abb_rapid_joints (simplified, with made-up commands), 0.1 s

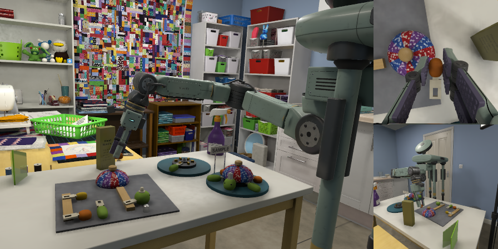R joints 6 101 -85 90 -83 74 11, 670 437 94, 10 34 -93, 96 -27 0, 21. Torso joints 556. Base. Camera -240 722 365, 84 -51 -18, -51 -86 5
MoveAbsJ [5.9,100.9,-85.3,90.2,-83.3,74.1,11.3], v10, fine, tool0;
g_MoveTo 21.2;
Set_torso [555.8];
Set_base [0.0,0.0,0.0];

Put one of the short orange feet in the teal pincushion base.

MoveAbsJ [13.6,100.9,-84.5,95.6,-83.1,74.3,13.2], v400, fine, tool0;
g_MoveTo 17.9;
